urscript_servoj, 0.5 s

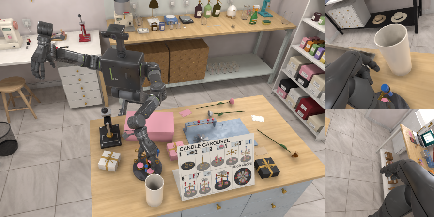R joints 132 38 -71 73 -95 109 -146, 481 -249 454, 0 0 -100, 100 0 0, 96, tips 15 -12 123, 21 106 124, 4 106 125, -13 107 122, -28 104 102. L joints 105 24 -101 37 66 -74 87, 735 362 152, 25 -9 -97, -41 -91 -2, 46, tips 15 -6 125, 15 -91 126, 6 -44 73, -10 -40 64, -21 -38 57. Torso joints 271. Base. Camera 1431 575 1186, -73 -14 -67, -21 98 2
servoj([2.2975, 0.6590, -1.2354, 1.2703, -1.6620, 1.9064, -2.5423]) # right
rq_move(0) # right
set_thumb([0.015, -0.012, 0.123]) # right
set_index([0.021, 0.106, 0.124]) # right
set_middle([0.004, 0.106, 0.125]) # right
set_ring([-0.013, 0.107, 0.122]) # right
set_little([-0.028, 0.104, 0.102]) # right
servoj([1.8324, 0.4126, -1.7681, 0.6401, 1.1507, -1.2950, 1.5109]) # left
rq_move(132) # left
set_thumb([0.015, -0.006, 0.125]) # left
set_index([0.015, -0.091, 0.126]) # left
set_middle([0.006, -0.044, 0.073]) # left
set_ring([-0.010, -0.040, 0.064]) # left
set_little([-0.021, -0.038, 0.057]) # left
set_torso([0.271])
set_base([0.000, 0.000, 0.0000])

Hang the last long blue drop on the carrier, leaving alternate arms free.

servoj([2.2998, 0.6577, -1.2351, 1.2680, -1.6619, 1.9077, -2.5433]) # right
servoj([1.9739, 0.6512, -1.7849, 1.0479, 1.2018, -1.4704, 1.5506]) # left
rq_move(71) # left
set_thumb([0.015, 0.011, 0.124]) # left
set_index([0.015, -0.104, 0.124]) # left
set_middle([0.006, -0.044, 0.074]) # left
set_ring([-0.010, -0.041, 0.066]) # left
set_little([-0.021, -0.039, 0.059]) # left
set_base([0.000, 0.000, -0.0001])
